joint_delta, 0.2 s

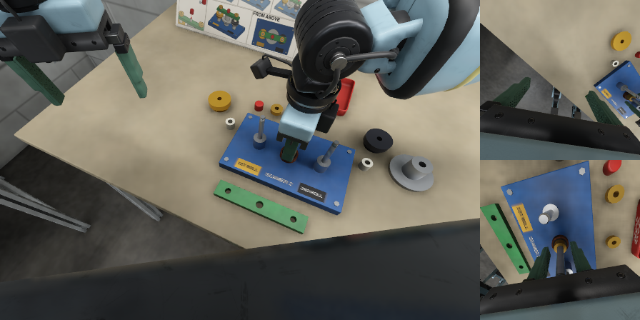R joints 127 38 -94 121 -86 88 25, 421 -137 60, -1 -1 -100, 85 -53 0, 40. L joints 140 39 -88 108 -72 98 -110, 469 164 185, 0 0 -100, 0 -100 0, 110. Torso joints 341. Camera 202 -8 405, 50 -6 -86, -13 -99 0

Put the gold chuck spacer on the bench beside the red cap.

R497501488503489488501500 L501500501500501501500500
